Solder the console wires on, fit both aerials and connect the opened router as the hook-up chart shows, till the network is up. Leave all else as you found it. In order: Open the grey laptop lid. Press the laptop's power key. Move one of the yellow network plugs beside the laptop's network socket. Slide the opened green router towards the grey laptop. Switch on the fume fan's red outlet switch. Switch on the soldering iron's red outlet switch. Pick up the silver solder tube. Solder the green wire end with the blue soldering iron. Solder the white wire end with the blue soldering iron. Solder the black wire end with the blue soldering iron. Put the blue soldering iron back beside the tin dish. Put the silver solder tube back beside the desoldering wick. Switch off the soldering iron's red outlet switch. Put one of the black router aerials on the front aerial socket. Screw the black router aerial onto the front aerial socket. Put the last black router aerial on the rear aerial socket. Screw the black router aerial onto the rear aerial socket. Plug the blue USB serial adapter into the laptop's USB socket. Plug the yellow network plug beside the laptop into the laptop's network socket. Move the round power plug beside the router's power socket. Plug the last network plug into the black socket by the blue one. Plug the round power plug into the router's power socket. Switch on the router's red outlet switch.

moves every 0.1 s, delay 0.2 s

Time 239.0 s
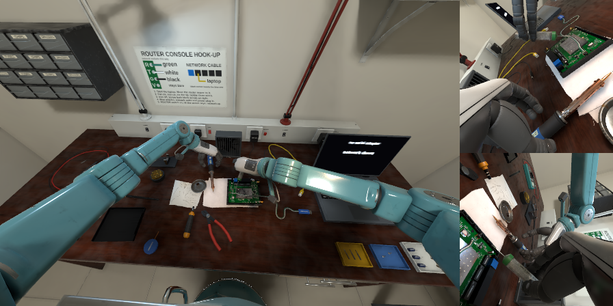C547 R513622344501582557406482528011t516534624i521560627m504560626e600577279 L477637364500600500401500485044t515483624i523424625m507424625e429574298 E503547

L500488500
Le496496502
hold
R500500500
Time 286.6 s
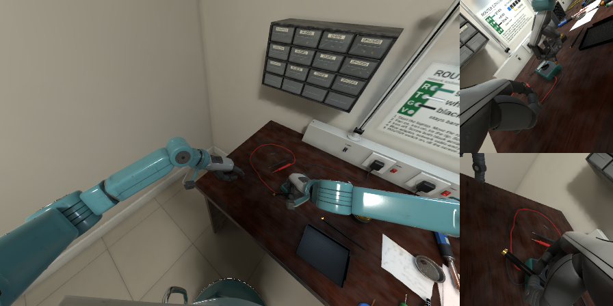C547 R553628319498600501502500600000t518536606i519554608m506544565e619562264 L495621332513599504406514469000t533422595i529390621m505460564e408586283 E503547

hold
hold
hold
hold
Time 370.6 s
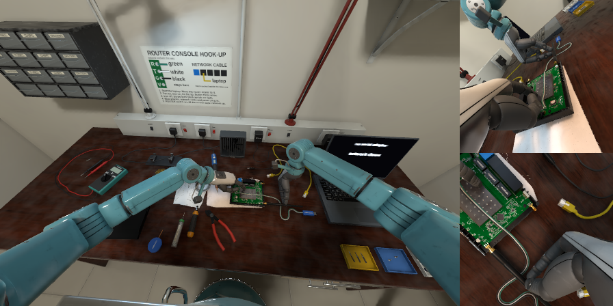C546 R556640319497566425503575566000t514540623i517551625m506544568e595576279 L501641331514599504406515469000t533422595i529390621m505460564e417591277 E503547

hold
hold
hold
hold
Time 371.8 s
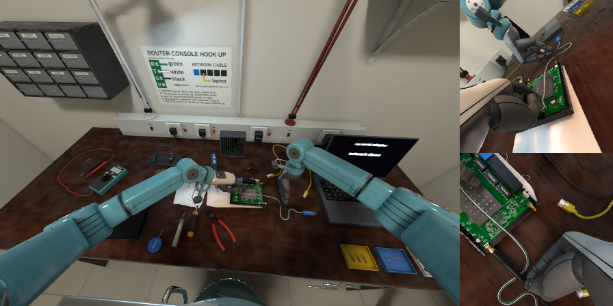C546 R556638320497566425503575566000t514539623i517552625m506544568e595575280 L501641331514599504406515469000t533422595i529390621m505460564e417591277 E503547

R500481492524502499500t500491501i499510500m500500502 L500491500500501500500
R499481487529502498500t500496500m500500502 L499482501
R494482486532503498500 L499474501500502500500
R485484487531504498500 L497471501i500499500
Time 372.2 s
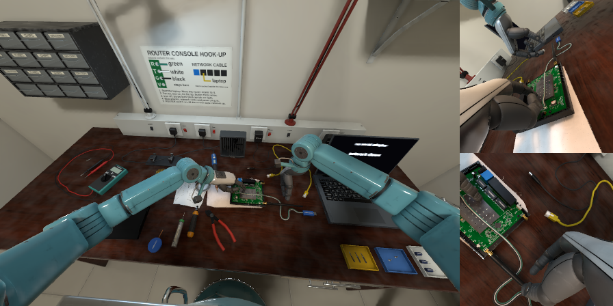C547 R556630320498584445506555584011t515528625i516565626m506544573e608574270 L501638330515599504406515470000t533422595i529391622m505460564e416589278 E503547

R470488492524506498500 L493472500500498501500
R456494499517508498500 L486474498499494501500
R447499504510509498500e456521524 L475479495498487501500
R444501506507510498500e447518526 L465482492497481502500
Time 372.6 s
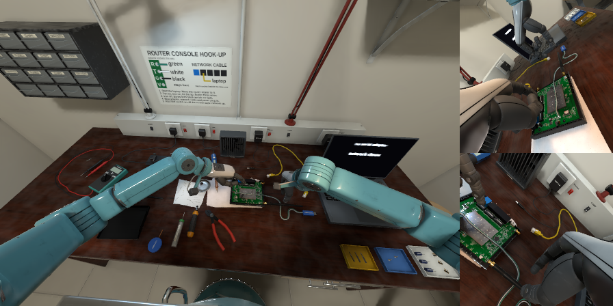C546 R547625317498598483514517598011t515528624i515566626m506544574e607579267 L499627331514599505406514469000t533422595i529390622m505460564e411586279 E503547

R444501507506510498500e443515524 L458484489497477502500
R445501507505509499500e441512520 L455484488497474502500
R448502507505509499500e443509515 L453484488497473503500
R453502507505508499500e447505511 L453483489497473503500
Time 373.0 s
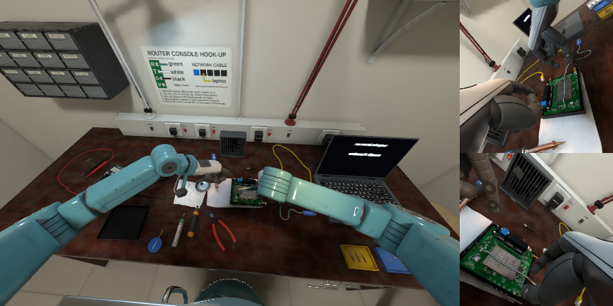C547 R524625320499600493528507596011t515528624i515566626m506544574e584585277 L483619327510599504418511443000t533422595i529390622m505460564e398584270 E503547

R464501505504506499500 L453484488497473503500
R476500503502504499500 L453484488496473503500
R488500501501502500500 L457485489497474503500
R496500500 L462487491497477502500
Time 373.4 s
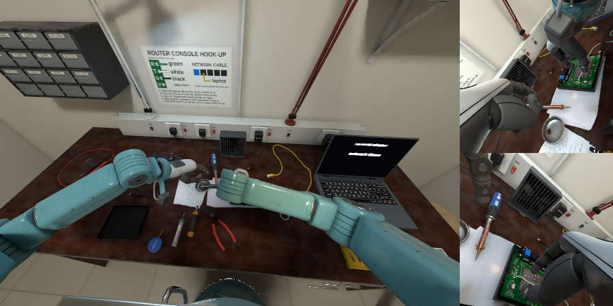C546 R506626323500600499538501592011t515528624i515566626m506544574e566586280 L463612322505600503447505416000t533422595i529390622m505460564e386578260 E503547

L470490493497483502500
L479493495498488502500
L489497498
hold
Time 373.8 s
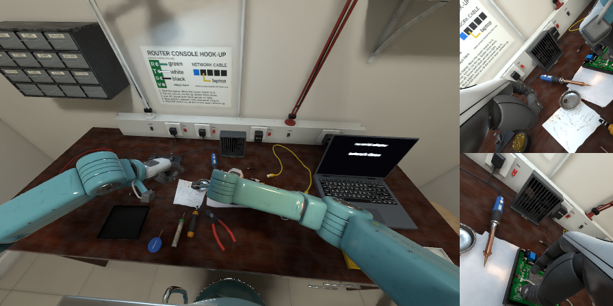C546 R504626323500600500539500592011t515528624i515566626m506544574e565587280 L448607318502600501474501404000t533422595i529390622m505460564e380572255 E503547

hold
hold
hold
Rt500499500i500501500
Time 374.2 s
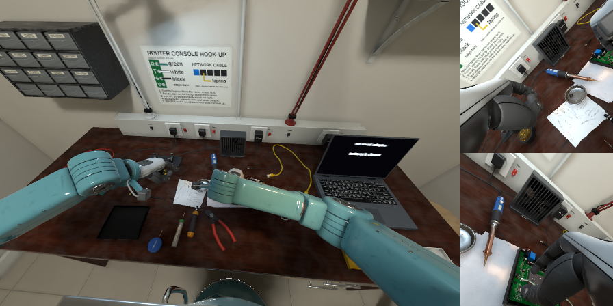C546 R504626323500600500539500592011t515528624i515566626m506544574e565587280 L446606318501600500477501403000t533422595i529390622m505460564e379572255 E503547

Rt500494501i499508501
Rt500481503i499522502
Rt500468501i500531500
Rt500466498i500531497
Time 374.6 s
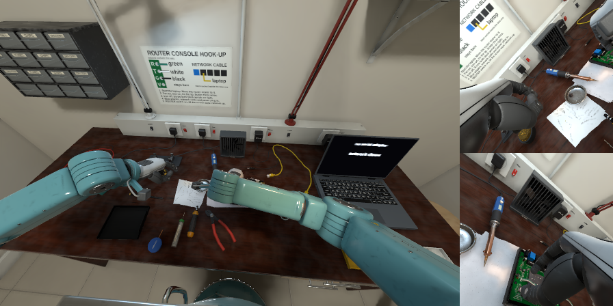C546 R504626323500600500539500592016t515525625i515570626m506544574e565587280 L446606318501600500477500403000t533422595i529390622m505460564e379572255 E503547

Ri501520496
hold
hold
hold
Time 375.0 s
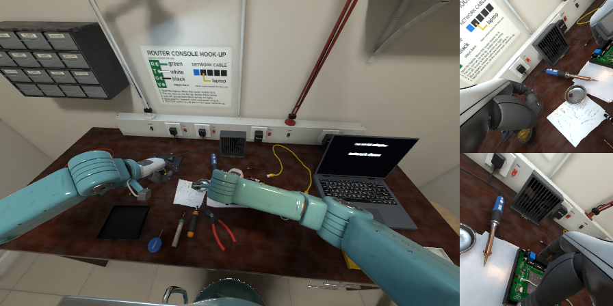C546 R504626323500600500539500592068t515491624i515604624m506544574e565587280 L446606318501600500477500403000t533422595i529390622m505460564e379572255 E503547

hold
Rt500503501
Rt500510501i499494501
Rt500515501i499489502
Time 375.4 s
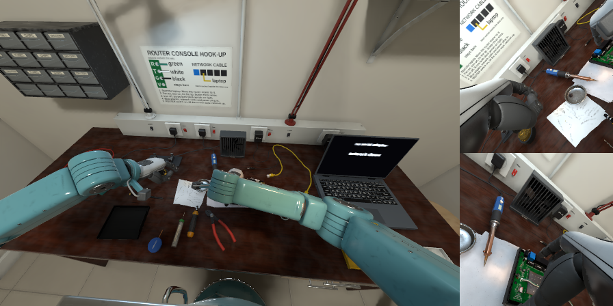C546 R504626323500600500539500592071t515488623i515605624m506544574e565587280 L446606318501600500477500403000t533422595i529390622m505460564e379572255 E503547

Rt501513499i500488501
Rt500509495i500488496
Rt500509489i500489491
Rt500511484i500488484
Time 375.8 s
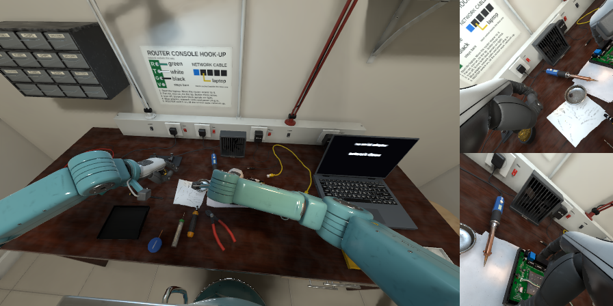C546 R504626323500600500539500592050t515503624i515593625m506544574e565587280 L446606318501600500477500403000t533422595i529390622m505460564e379572255 E503547

Rt501510487i501489486
Rt501511492i502490491
Rt501511497i502490497
Rt501506498i501494499
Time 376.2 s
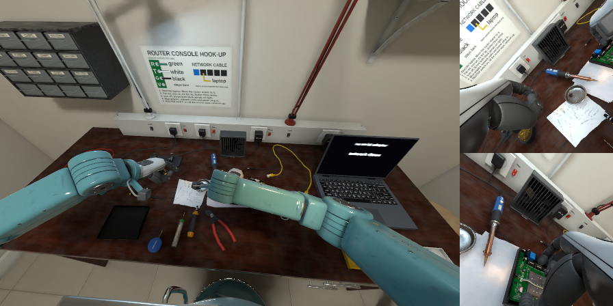C546 R504626323500600500539500592029t516516609i516577609m506544574e565587280 L446606318501600500477500403000t533422595i529390622m505460564e379572255 E503547

Rt500502499i500495500
Ri500496500
hold
Rt500503500
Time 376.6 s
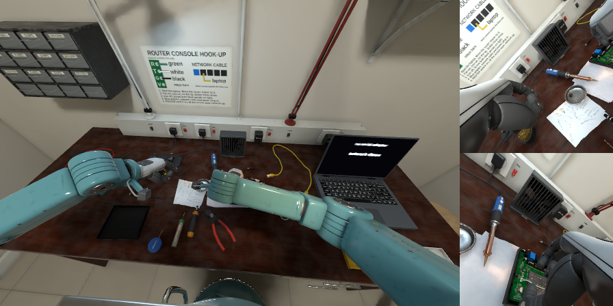C546 R504626323500600500539500592018t517523606i517569608m506544574e565587280 L446606318501600500477500403000t533422595i529390622m505460564e379572255 E503547

Rt501504500i500499500
Rt501504500
Rt501503499i501495498m500500499
Rt500501500i500499500m499500500
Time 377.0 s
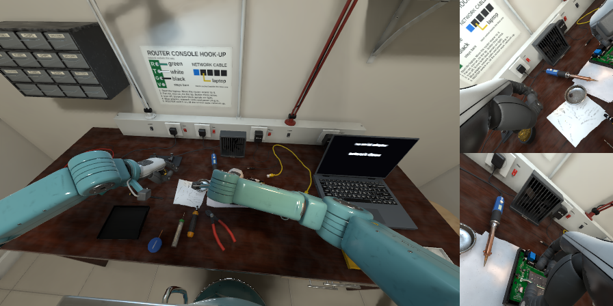C546 R504626323500600500539500592014t517526606i517567608m506544574e565587280 L446606318501600500477500403000t533422595i529390622m505460564e379572255 E503547

Rt500503499i501496499m500500499
Rt500500501i500502501m500500501
hold
hold
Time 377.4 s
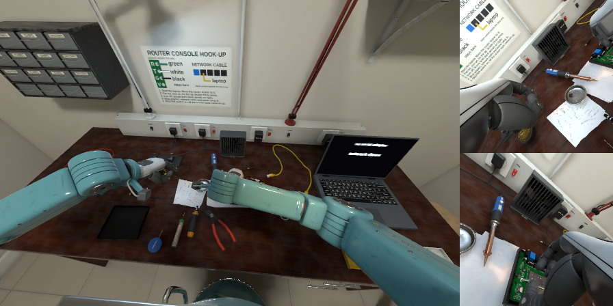C546 R504626323500600500539500592010t517529606i518564607m506544574e565587280 L446606318501600500477500403000t533422595i529390622m505460564e379572255 E503547

hold
hold
hold
hold
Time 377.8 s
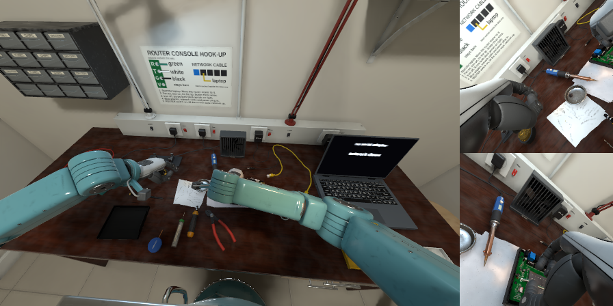C546 R504626323500600500539500592012t517528607i518566608m506544575e565587280 L446606318501600500477500403000t533422595i529390622m505460564e379572255 E503547

hold
B500503502
B502512507
B504524514
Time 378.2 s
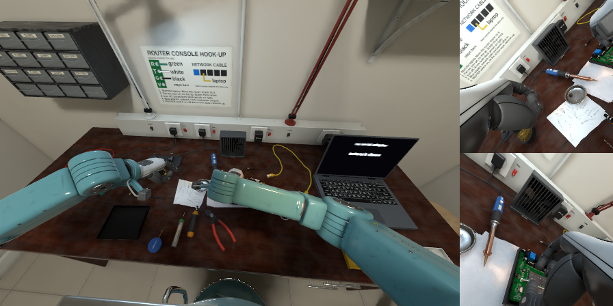C546 R504626323500600500539500592012t517528607i518566608m506544575e564587280 L446606318501600500477500403000t533422595i529390622m505460564e379572254 E503547

B505536521
L498501500 B506547527
B507555531
B508559534
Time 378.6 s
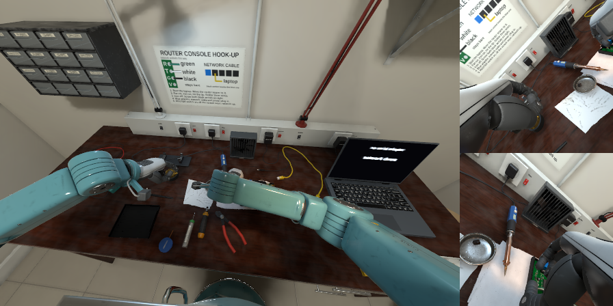C547 R494629325500600500538500592012t517528607i518566608m506544575e551590284 L436609319501600500477500403000t533422595i529390622m505460564e366575255 E503547

B508561535
R500500500 B507560535
B507557533
B507551529
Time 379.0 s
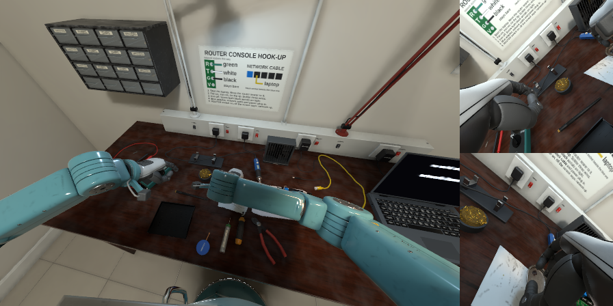C547 R493630326500600500537500593012t517528607i518566608m506544575e551590286 L436610319501600500479500402000t533422595i529390622m505460564e366576253 E503547

B506542524
B504531519
B502519512
B501508505
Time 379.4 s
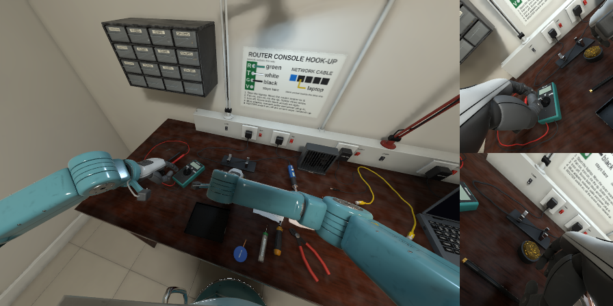C547 R497630326500600500537500593012t517528607i518566608m506544575e557591284 L439611319501600500479500402000t533422595i529390622m505460564e372576254 E503547

hold
hold
hold
hold
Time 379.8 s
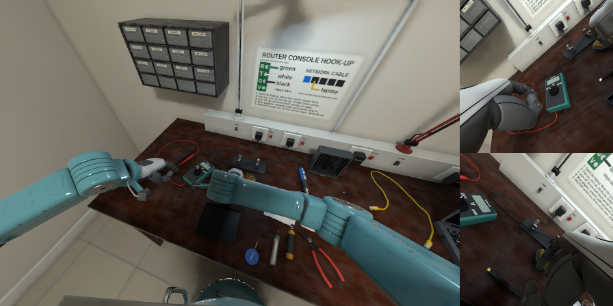C546 R502629325500600500540500592012t517528607i518566608m506544575e562589282 L444609320501600500476500403000t533422595i529390622m505460564e376575258 E503547

hold
hold
hold
hold
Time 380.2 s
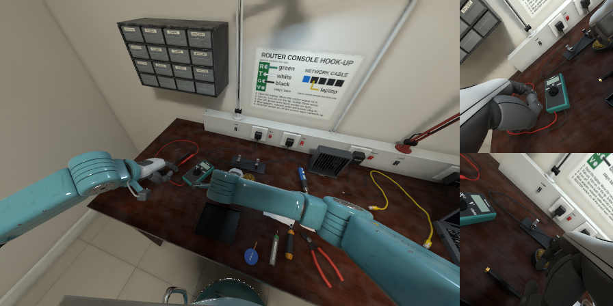C546 R501629325500600500540500592012t517528607i518566608m506544575e561589282 L443609320501600500476500403000t533422595i529390622m505460564e376575258 E503547

hold
hold
hold
hold
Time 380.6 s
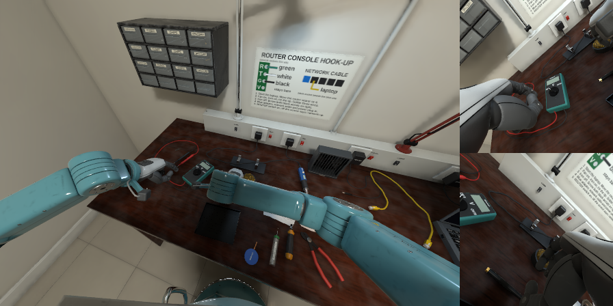C546 R501629325500600500540500592012t517528607i518566608m506544575e561589282 L443609320501600500476500403000t533422595i529390622m505460564e376575258 E503547

hold
hold
hold
hold
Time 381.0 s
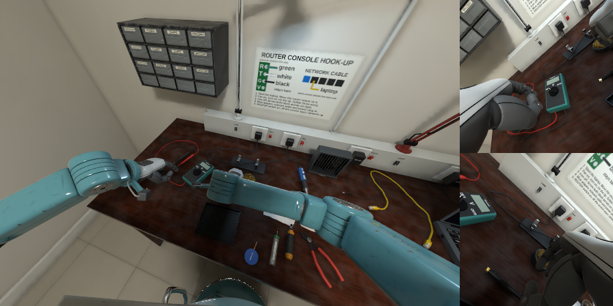C546 R501629325500600500540500592012t517528607i518566608m506544575e561589282 L443609320501600500476500403000t533422595i529390622m505460564e376575257 E503547

hold
hold
hold
hold
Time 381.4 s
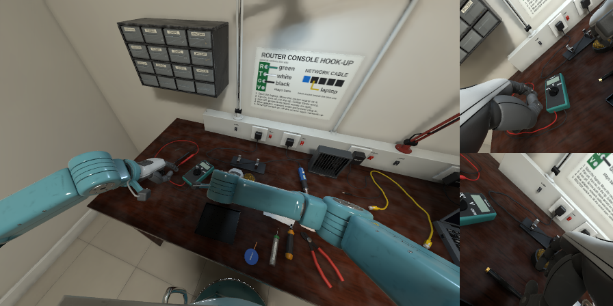C546 R501629325500600500540500592012t517528607i518566608m506544575e561589282 L443609320501600500476500403000t533422595i529390622m505460564e376575257 E503547

hold
hold
hold
hold
